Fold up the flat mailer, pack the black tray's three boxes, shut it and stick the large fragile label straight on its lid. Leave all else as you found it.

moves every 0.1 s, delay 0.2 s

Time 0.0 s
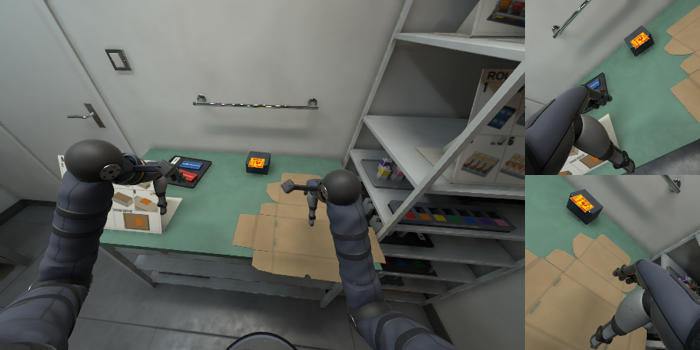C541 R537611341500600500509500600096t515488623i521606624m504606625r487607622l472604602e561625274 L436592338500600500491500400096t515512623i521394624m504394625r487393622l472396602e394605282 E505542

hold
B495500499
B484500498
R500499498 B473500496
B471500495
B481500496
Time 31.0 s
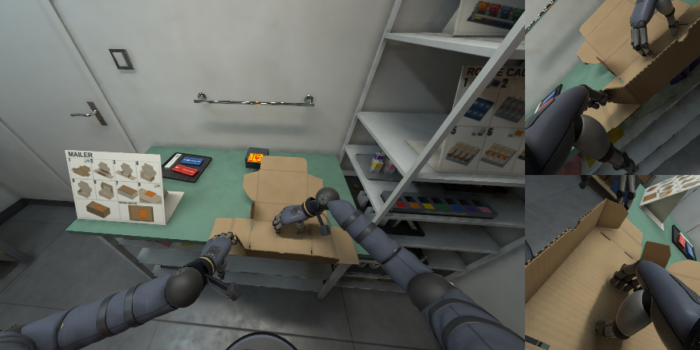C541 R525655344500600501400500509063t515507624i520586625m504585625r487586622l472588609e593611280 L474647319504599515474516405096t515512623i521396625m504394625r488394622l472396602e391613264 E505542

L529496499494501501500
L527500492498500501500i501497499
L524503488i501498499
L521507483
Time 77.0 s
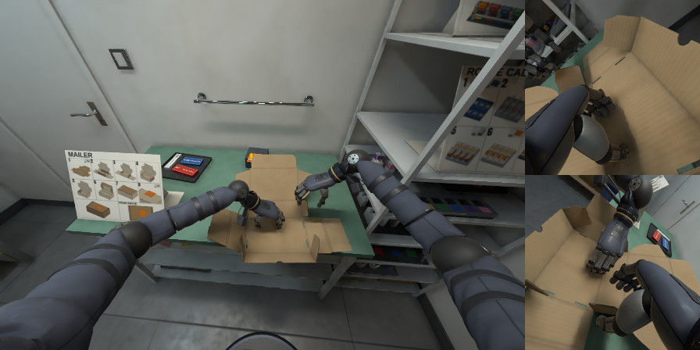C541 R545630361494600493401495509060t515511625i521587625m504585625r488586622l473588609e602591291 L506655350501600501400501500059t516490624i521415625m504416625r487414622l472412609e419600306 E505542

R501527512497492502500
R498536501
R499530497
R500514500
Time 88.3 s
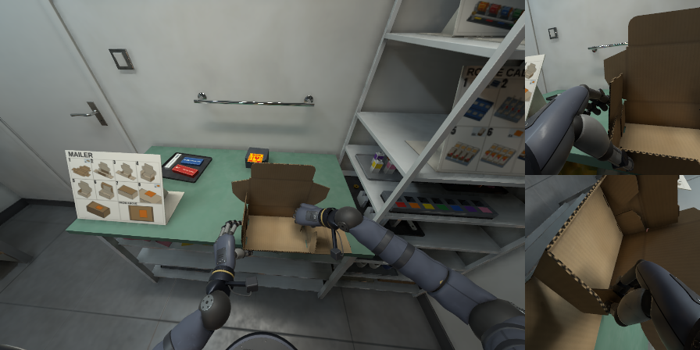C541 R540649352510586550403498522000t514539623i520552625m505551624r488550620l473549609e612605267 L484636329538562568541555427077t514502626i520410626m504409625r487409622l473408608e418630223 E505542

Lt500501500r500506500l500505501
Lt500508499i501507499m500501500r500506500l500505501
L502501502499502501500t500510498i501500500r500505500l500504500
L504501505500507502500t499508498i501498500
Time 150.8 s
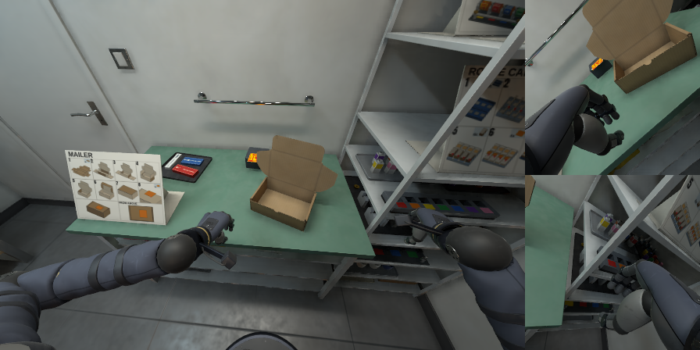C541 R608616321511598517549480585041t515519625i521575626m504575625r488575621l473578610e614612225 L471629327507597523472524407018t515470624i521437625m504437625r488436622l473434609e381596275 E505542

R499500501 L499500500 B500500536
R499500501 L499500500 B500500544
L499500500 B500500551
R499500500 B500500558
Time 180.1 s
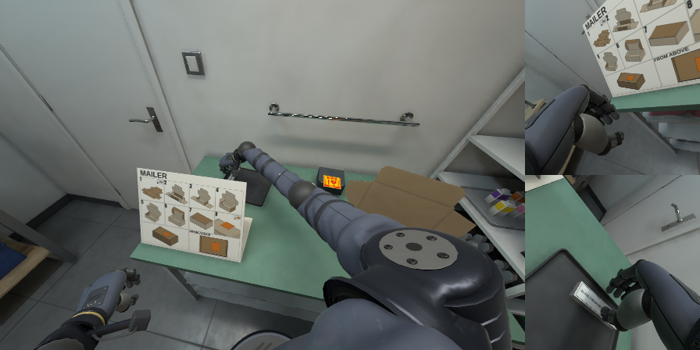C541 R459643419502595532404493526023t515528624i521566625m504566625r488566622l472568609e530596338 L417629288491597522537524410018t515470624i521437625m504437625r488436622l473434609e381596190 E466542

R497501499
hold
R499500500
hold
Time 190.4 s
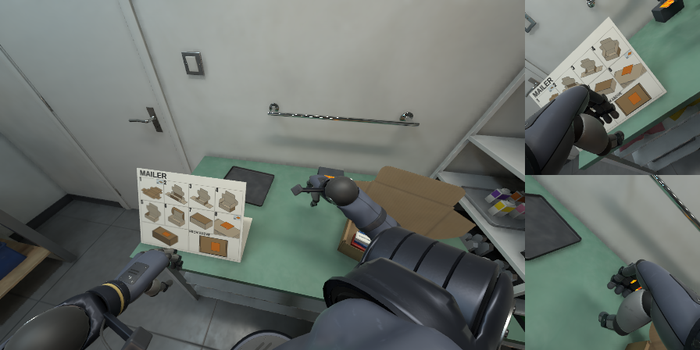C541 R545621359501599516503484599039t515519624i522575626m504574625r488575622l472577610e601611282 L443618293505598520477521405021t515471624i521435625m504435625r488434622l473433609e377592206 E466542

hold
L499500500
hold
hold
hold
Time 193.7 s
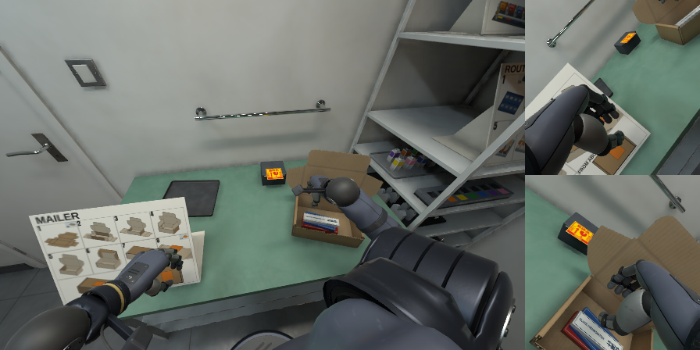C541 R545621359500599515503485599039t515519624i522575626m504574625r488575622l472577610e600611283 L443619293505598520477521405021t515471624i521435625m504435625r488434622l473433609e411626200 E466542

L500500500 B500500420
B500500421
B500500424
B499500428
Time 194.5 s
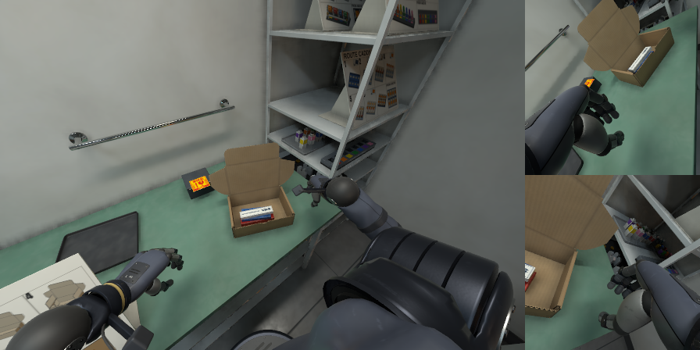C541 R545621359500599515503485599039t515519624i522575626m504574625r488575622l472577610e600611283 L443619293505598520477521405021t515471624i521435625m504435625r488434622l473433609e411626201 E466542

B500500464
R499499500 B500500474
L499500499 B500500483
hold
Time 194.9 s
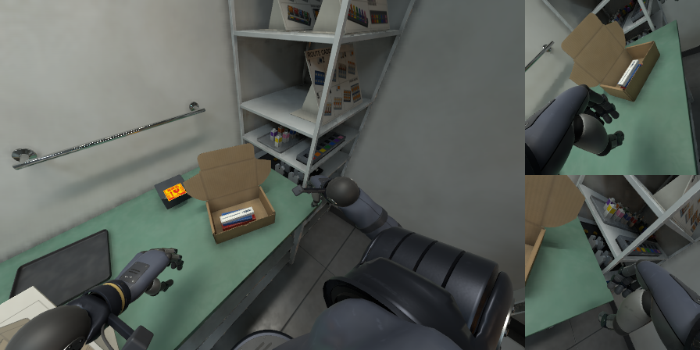C541 R545621359500599515503485599039t515519624i522575626m504574625r488575622l472577610e601611281 L443619293505598520477521405021t515471624i521435625m504435625r488434622l473433609e410626203 E466542

R499500500
hold
hold
hold
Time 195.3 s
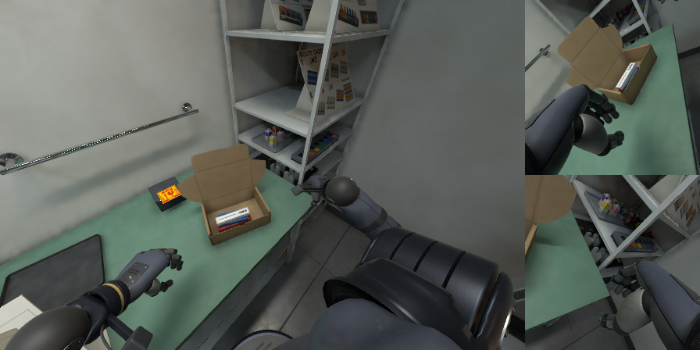C541 R545621359500599516503484599039t515519624i522575626m504574625r488575622l472577610e601611281 L443619293505598520477521405021t515471624i521435625m504435625r488434622l473433609e410626203 E466542

R493482516496496508500t500497500i499503499m500504500r500503500l500503500 L489483522498489491500t500504500i500496500m500496500r500496500l500496500
R486465532492492516500t500496500r500504500l500504500 L477467544496479482500t500513500i500488500m500487500r500488500l500488500
R482461540491491519500i499503500r500503500 L473464555495476479500i500488500r500490500l500488500
R481467538491491519500 L475471553495477480500r500491500
R481471533492492518500 L477475547495478482500e493480546
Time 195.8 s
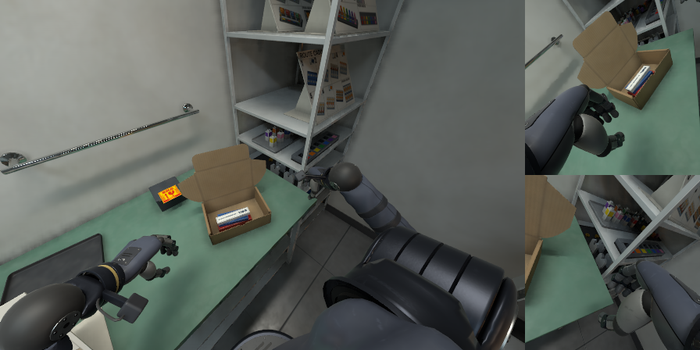C541 R540612368485599508497492600045t515517624i521577625m504577625r488578622l472580610e599608296 L438610305518597519500519402035t515478624i521428625m504428625r488427622l473425609e412624223 E466542

R480475530493493516500 L477478544496479483500e481473535
R478481529495493514500 L477483544497481485500e479472528
R478486530495494513500 L478487544498483487500e484474525
R478490530495495511500 L479490543498486489500e485474522
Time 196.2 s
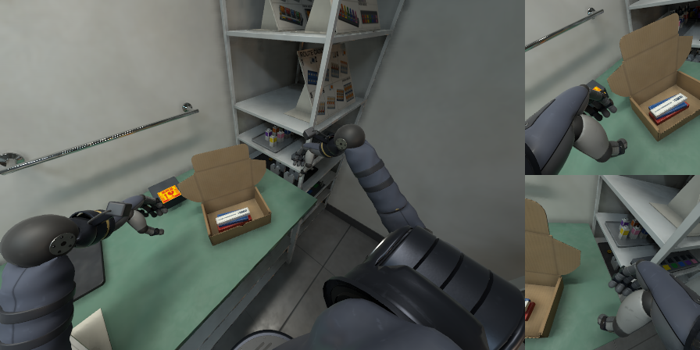C541 R531600381461592493486502599047t515516624i521578626m504578625r488578622l472581610e593603312 L428599326538590521534507406046t515484624i521423625m504422625r488422622l473420609e406614240 E466542

R478492528496496509500 L480492541498488490500e491476522
R476496526498497506500 L481494539499490492500e492475520
R474502524499499504500 L485498539500493495500e489473517
R472515520500500502500 L493514539500496498500e489476513
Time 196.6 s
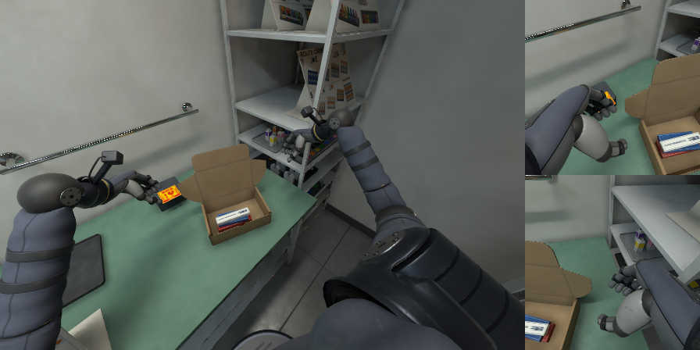C541 R521595393449584483478506597047t515516624i521578626m504578625r488578622l472581610e585598323 L420595344548584525552496415047t515484624i521422625m504422625r488421622l473420609e402603249 E466542

R472526516500500501500 L502528537500498499500e498486511
R482520510 L504522523e503495507
L502508508
hold
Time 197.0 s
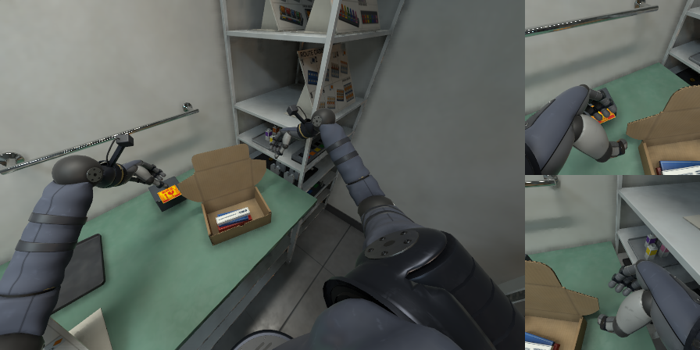C541 R510601401447582481477507597047t515516624i521578626m504578625r488578622l472581610e577600327 L419601360550582527556492418047t515484624i521422625m504422625r488421622l473420609e400595255 E466542

hold
hold
hold
R500501501 L500502501
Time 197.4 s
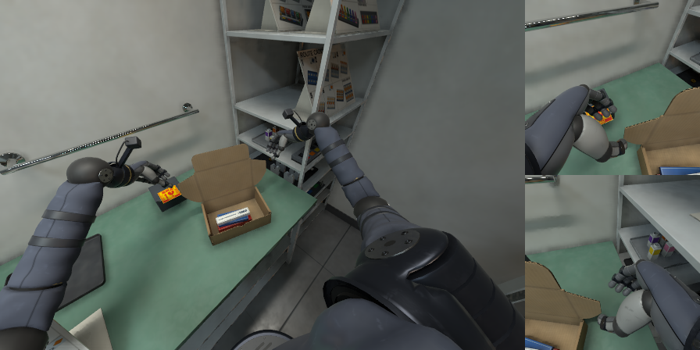C541 R509602402446582482477506597047t515516624i521578626m504578625r488578622l472581610e577601327 L418602361550582528557494418047t515484624i521422625m504422625r488421622l473420609e400596255 E466542

R501501500
hold
hold
hold
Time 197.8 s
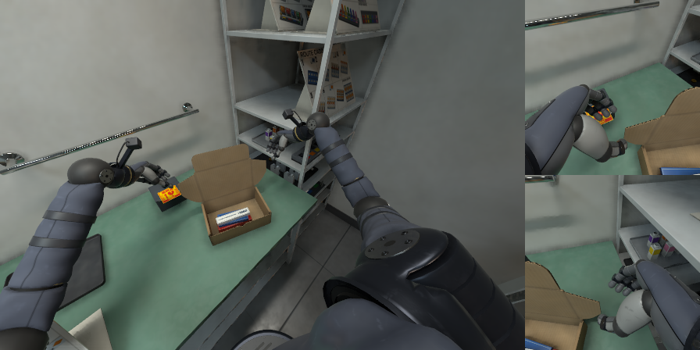C541 R509602402446582482477507597047t515516624i521578626m504578625r488578622l472581610e577601327 L418602361550582528557493418047t515484624i521422625m504422625r488421622l473420609e400596255 E466542

R492511498t500505501i500495500m500496501r500496500l500498500 L507511504t500495500i500504500m500504500r500505500l500504500
R485521496r500495500l500497500 L513521507m500505500l500505500
R484522496t500505500i500495500m500495500r500495500 L513523508t500495500i500504500r500505500
R488517497t500502500m500498500r500495500l500496500 L510517507t500496500i500504500m500505500r500505500l500504500
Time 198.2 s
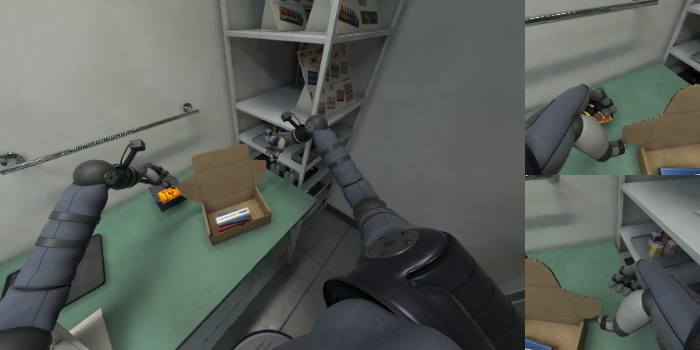C541 R506607401446582482477507597041t515519625i521575626m504575626r488575622l473579610e576603326 L421607363550582527556493418040t515481624i521425625m504425625r488425622l473423609e402598255 E466542

R491514497t500506498i500496499m500498499r500497500l500494500 L508513504t500500501i500501500m500501500l500503500
R493511497t500503500i500497500m500497500l500499500 L506510502t500497500i500502500m500501500
Rt500506499i500496499m500498499l500497500 L504506501t500499500i500502500m500501500
Rt501511498i500494499m500496499 Lt500496499i500502500
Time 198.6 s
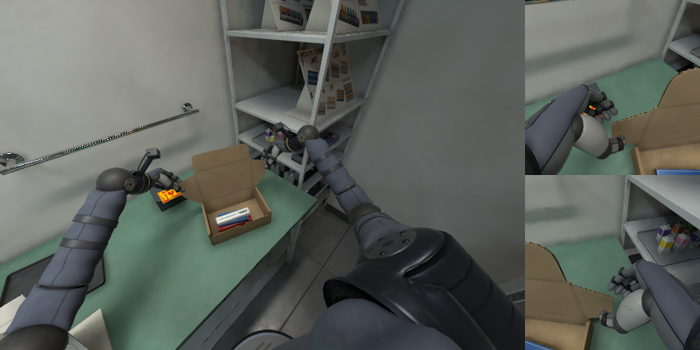C541 R502613400446582482477507597032t515524624i521570625m504572625r488571622l473574610e574606324 L425613365550582528556493418035t515478624i521428625m504428625r488430622l473427609e405600256 E466542

R500500500t500501500i500499500m500499500 Lt500492498i500504499m500503499
Rt500496501i501502501 Lt500499500i500501500m500501500
Lt500495500i500502500m500501500
Lt500504502i500499501m500499501
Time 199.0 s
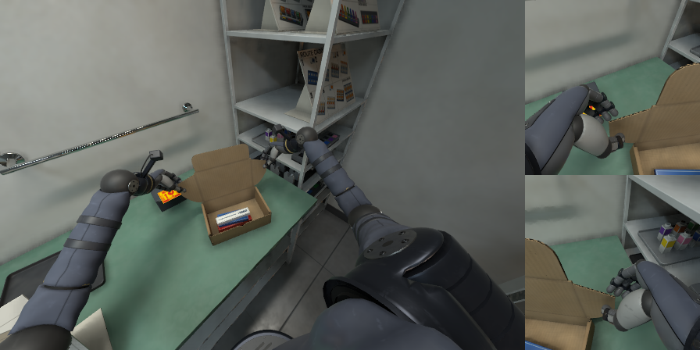C541 R501614400446582482477507597023t516529623i521567625m504569625r488571622l473572610e574606324 L425614365550582528557493418027t515473623i521431625m504431625r488430622l473427609e406600256 E466542

R500499499i500501500 L499499500t500503501
L499498499
hold
hold
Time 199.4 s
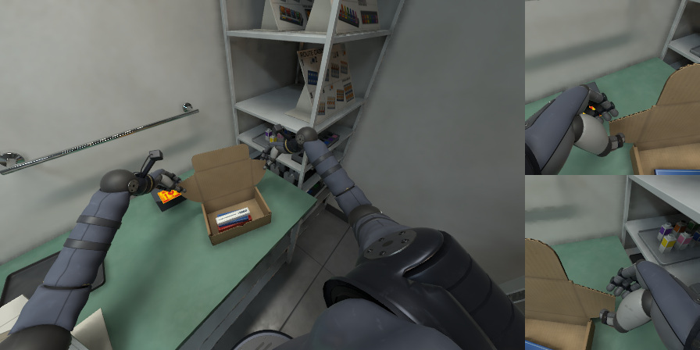C541 R501613400446582482477507597031t515524624i521570625m504570625r488571622l473572610e574606324 L425613365550582528557494418030t515476625i521431626m504430625r488430622l473427609e406600256 E466542

hold
Rt500505500i500495500m500495500r500495500l500496500 Lt500494500i500506500m500505500r500506500l500505500
hold
Rt500505500i500495500m500495500r500495500l500495500 Lt500494500i500506500m500506500r500506500l500505500
Rt500505500i500494500m500495500r500495500l500495500 Lt500495500i500506500m500506500r500506500l500505500
Rt500504500i500495500m500495500r500495500l500494500 Lt500495500i500506500m500506500r500506500l500505500
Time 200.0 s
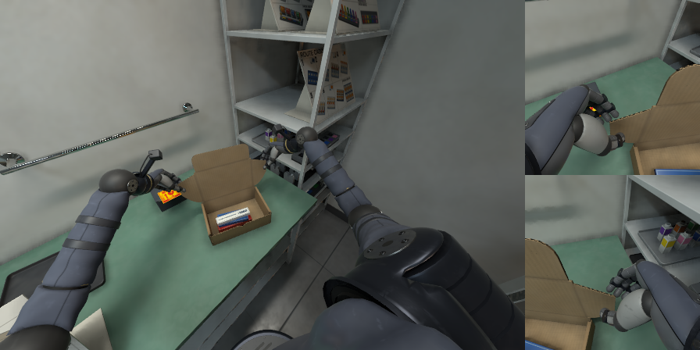C541 R502613400446582482477507597023t515528625i521566625m504566625r488566622l473569610e574606324 L425613365550582528557494418021t515471625i521436626m504434626r488435622l473432609e406600256 E466542

Rt500504500i500494500m500495500r500495500l500494500 Lt500495500i500506500m500506500r500506500l500505500
Rt500505500i500494500m500495500r500495500l500494500 Lt500495500i500506500m500506500r500506500l500505500
Rt500505500i500494500m500495500r500495500l500494500 Lt500495500i500506500m500506500r500506500l500505500
Rt499505500i500494500m500495500r500495500l500494500 Lt500495500i500507500m500506500r500506499l500505500
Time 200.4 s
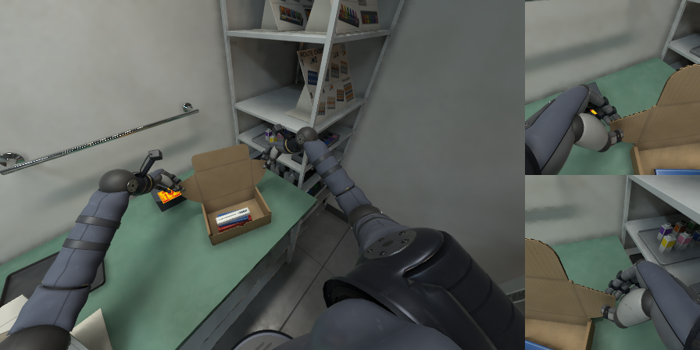C541 R502613400446582482477507597013t515532625i521561626m504561625r488561622l473563610e574606324 L425613365550582528557494418010t515466625i521441626m504440626r488441622l472437609e406600256 E466542

Rt499505500i500494500m500495500r500494500l500494500 Lt500495499m500506499r500505499l500505500
Rt500505500i500495500m500495500r500494500l500495499 Li500503499m500502499r500506500l500508500
Rm501500500 Lt501488495i499506497m500503498l500508500
Rt501508497i499495498m501498499r500494500l500495500 Lt502480492i499509496m500504497
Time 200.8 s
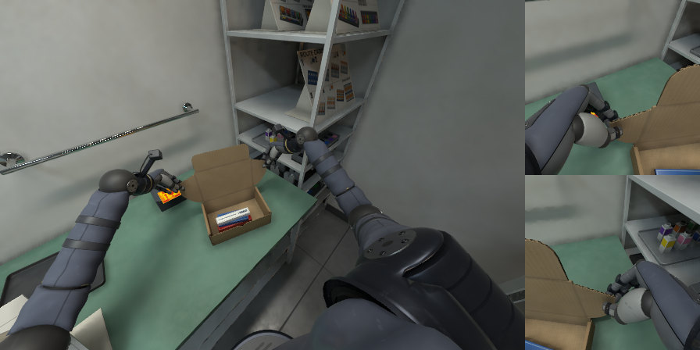C541 R502613400446582482477507597001t515538625i521553626m504555626r488554622l472555610e574606324 L425613365550582528557494418000t515463625i521448626m504446626r488449621l472444609e406600256 E466542

Rt502516493i499491496m501496497 Lt502478491i499511495m500506497
Rt502522490i499488494m500493496 Li499512495
Rt502520491 Lm501507497
R501499495500504500500t502520492i498487495m500493497 L503499496500495500500
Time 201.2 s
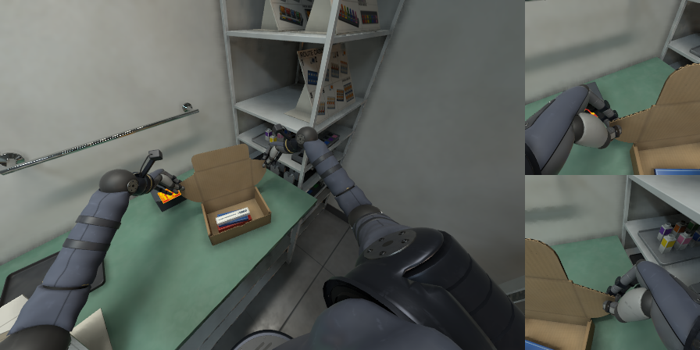C541 R501613400446582482477507597000t515539624i521552626m504555626r488549622l472551610e574606324 L425613365550582528557494418000t515460624i521448626m504446626r488452622l472450609e406600256 E466542

R503498488499511499500 L507498490499488500500
R503498482498517499500 L511498485498483499500
R502498480498519499500 L514498485498481499500
R498498479498519499500 L517498488498481499500
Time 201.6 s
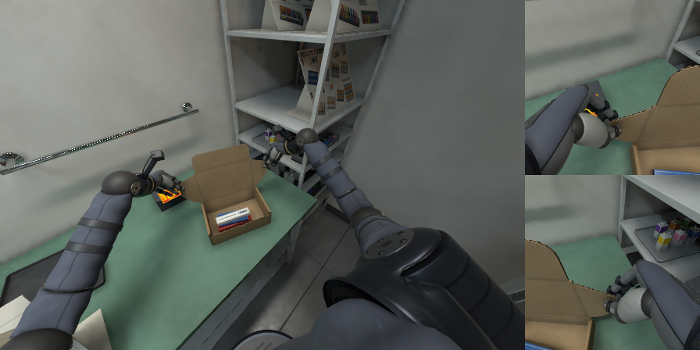C541 R502613397446583485484507599000t514540624i521552626m504555625r488547622l472549610e575607321 L426613363547583531563493423000t515460624i521448626m504446626r488452622l472451609e407602254 E466542

R494499479498518499500 L521498492498482499500
R490500479497518500500t506518493i500487494m501491496 L524499494498482498500t505482493m500509496e519504511
R487500480497518500500 L525499496498482498500
R485500482497519500500t504518492i499484493m500494497 L524500499498481498500t503482492i498515493m500505497e521497516
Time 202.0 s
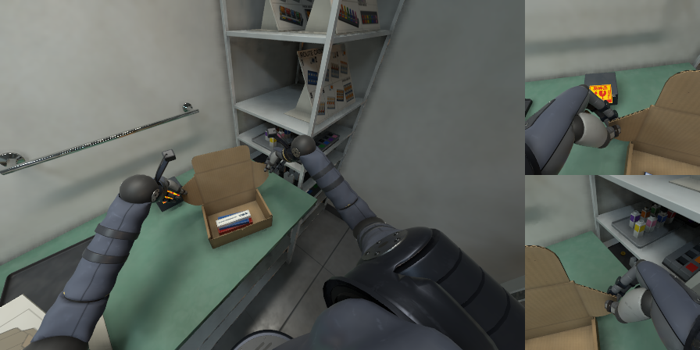C541 R503612389445584501517510598000t514541624i520554626m504554625r488547622l472549610e575613316 L432612358536583542584490447000t515459624i521446626m504446625r488452622l472451609e414607256 E466542

R482501485498519500500t502519492m500496498 L524501502498481498500e516489519
R480502487498518500500 L523502505498481498500t501480492i499514494m500502499e513484521
R480503488497518500500t502520492m500498500 L521503506498482498500e515483522
R486506487501514502500 L518506501502487500500e509491512
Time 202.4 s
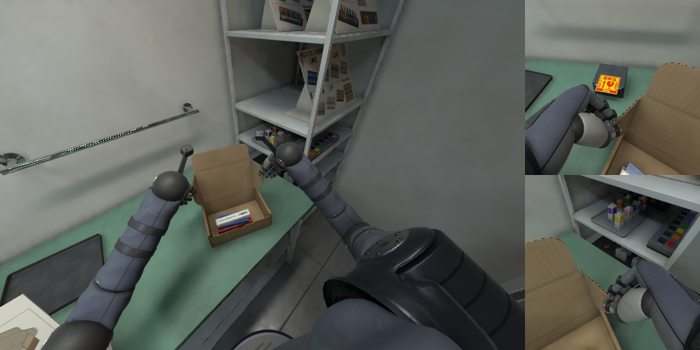C541 R498612384447584513541512590000t516540624i518554626m504551624r488547622l472549610e567616317 L439612358526583548595487470000t517460624i519446626m504449624r488452622l472451609e419605262 E466542

R496513483507506504500 L516512491508494503500e500509493
R505520476512500506500t499520492m500498499 L515519480513499506500t498481492i501516494e496525477
R509525472516499508500 L517524475516502507500
R508529473516498508500 L516528477517503507500
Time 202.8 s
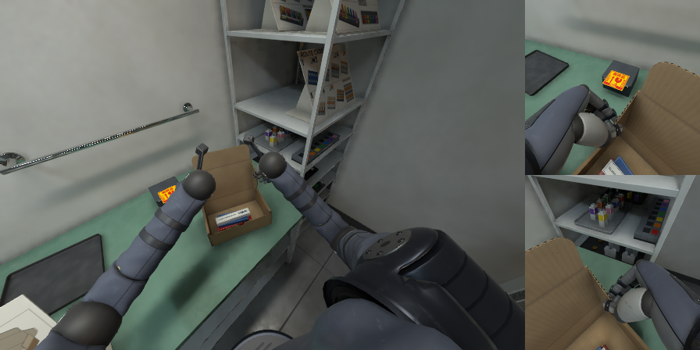C541 R494613379448581528559510580000t517540624i517555626m504551625r488547622l472549610e562620313 L445613357514581557599490490000t518460624i519444626m504449625r488452622l472451609e422602265 E466542

R506533478515498508500 L514531482517503506500t496481492m500501499
R506535485514498508500e530502447 L511533486515502506500
R508535489513498507500t498520491i503482493e524498453 L506533487513502505500e494515475
R506527492509498505500 L502526490510503504500
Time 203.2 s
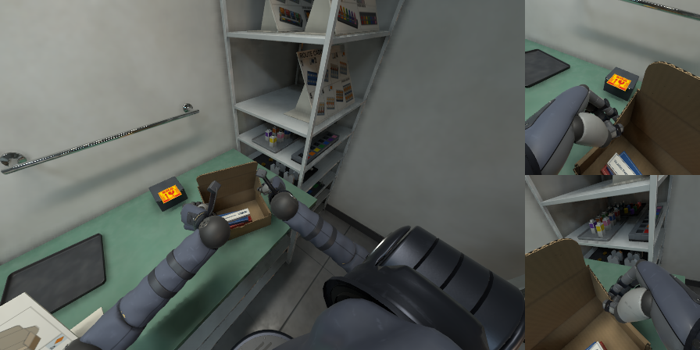C541 R499621369440565547558495581000t516540624i517555626m504552625r488547622l472549610e577625291 L449622347505565576599504490000t519460624i522443627m504450624r488452622l472451609e420614253 E466542

R501515495 L501514495
R497505498500498500500t495520492i498484494m500499499
R496502499
hold
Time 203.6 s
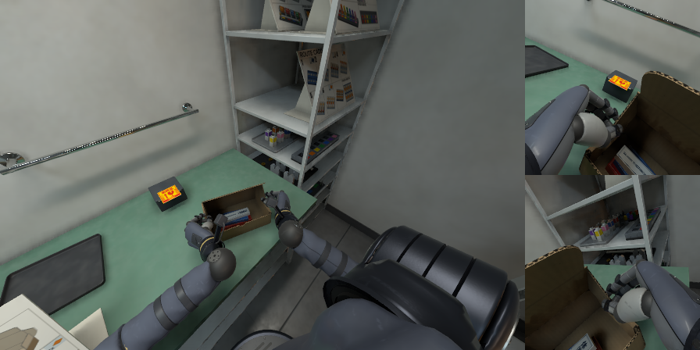C541 R502631366436553556559488580000t519539624i523556627m504551624r488547622l472549610e584625276 L450630343502552585599512490000t517460624i522444627m504449624r488452622l472451609e418619244 E466542

R497503499 Lt498490496i499509497m500501500
R497505499t494519492 L502504501t500499500i500501500m500501500
R498507498499499500500 L502505501t500501500i500498500m500498500r500498500l500498500
R498508498 L501505502499502500500t500502500i500497500m500497500r500497500l500497500
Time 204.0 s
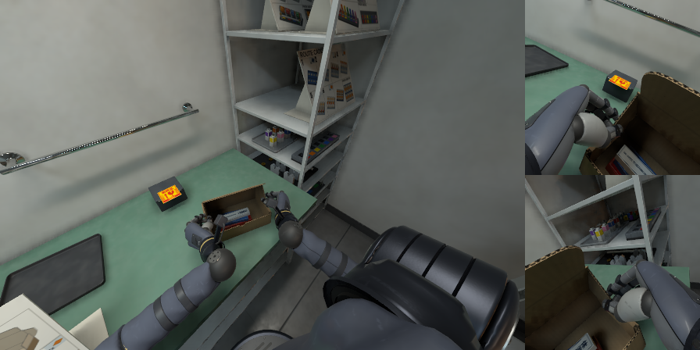C541 R502631366436553556559487580000t517540624i521557627m504552624r488547622l472549610e584625275 L450630343502552585599512490000t517461624i522443627m504449624r488452622l472451609e418619244 E466542

R498507498 L501501500t500503500i500496500m500495500r500495500l500495500
L502494494t499508499i500493499m500491500r500490500l500490500
R498506499 L502491484t499516500i500485499m500489500r500480501l500481500
Rt494519491i499483493m501500500 L502494474500499500500t498522500i498481498m500479501r500472500l500474500e493503487
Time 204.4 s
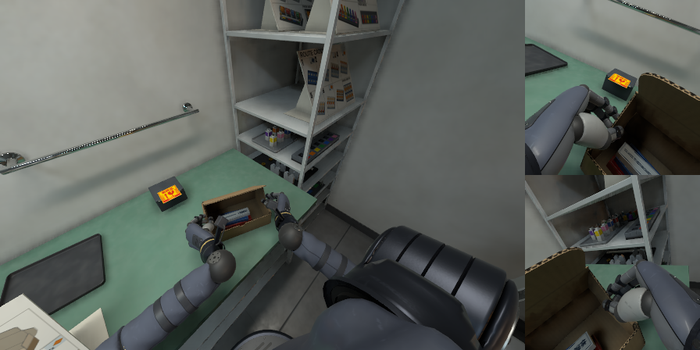C541 R502632365436552556559487580000t517540624i521556627m504551624r488547622l472549610e584625274 L451630341504553585599512488009t517465625i522438627m503444624r488447622l472445609e417619243 E466542

L493496469t499520500i499481499r500479500l499481501e486502481
L479494471i499490500m500485501l500484500e476499476
Rt493520491i497485494m500497498 L473491478499501500500i500496500m501491500r500493499e473495477
L480489486498503501500l501495499e478492485
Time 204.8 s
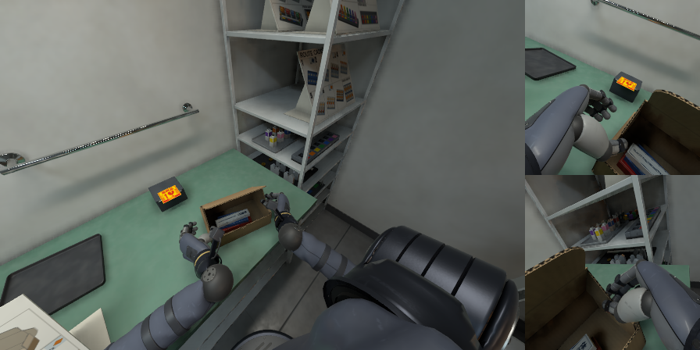C541 R502632365435552556559488580000t517539624i523555626m504552624r488547622l472549610e583625274 L449628331503553585599512489049t515486625i521418625m503424625r488422622l472421610e414620238 E466542

L489486492495506504500
Ri498483493m500498499 L495483496492511506500m500499500
L498481499489516508500
L499479500486520510500e472472507
